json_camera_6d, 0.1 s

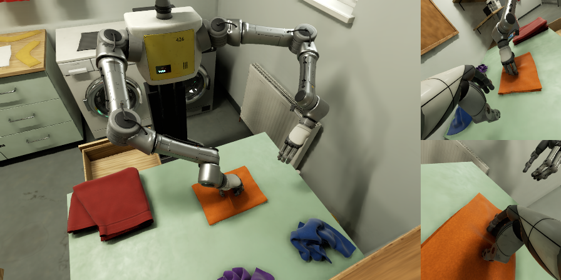R 85 232 1036, -1 69 72, 91 -29 29, 42, tips 13 19 134, 25 78 135, 6 76 135, -11 73 132. L 323 63 997, -15 75 65, 59 -46 67, 50, tips 13 -18 134, 25 -84 135, 7 -84 135, -11 -84 132. Base. Camera 1748, 5 -66 -75
{"right": {"position": [0.085, 0.232, 1.036], "rotation": [-0.409, -0.661, 0.629, 0.912, -0.285, 0.294], "gripper": 0.042, "thumb": [0.013, 0.019, 0.134], "index": [0.025, 0.078, 0.135], "middle": [0.006, 0.076, 0.135], "ring": [-0.011, 0.073, 0.132]}, "left": {"position": [0.323, 0.063, 0.997], "rotation": [-0.796, -0.482, 0.367, 0.586, -0.459, 0.667], "gripper": 0.050, "thumb": [0.013, -0.018, 0.134], "index": [0.025, -0.084, 0.135], "middle": [0.007, -0.084, 0.135], "ring": [-0.011, -0.084, 0.132]}, "base": [0.000, 0.000, 0.000]}

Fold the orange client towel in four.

{"right": {"position": [0.083, 0.235, 1.039], "rotation": [-0.409, -0.662, 0.628, 0.912, -0.282, 0.297], "gripper": 0.033, "thumb": [0.014, 0.024, 0.134], "index": [0.025, 0.073, 0.135], "middle": [0.006, 0.071, 0.135], "ring": [-0.011, 0.067, 0.131]}, "left": {"position": [0.323, 0.063, 0.997], "rotation": [-0.796, -0.482, 0.367, 0.586, -0.460, 0.667], "gripper": 0.050, "thumb": [0.013, -0.018, 0.134], "index": [0.025, -0.084, 0.135], "middle": [0.007, -0.084, 0.135], "ring": [-0.011, -0.084, 0.132]}, "base": [0.000, 0.000, 0.000]}
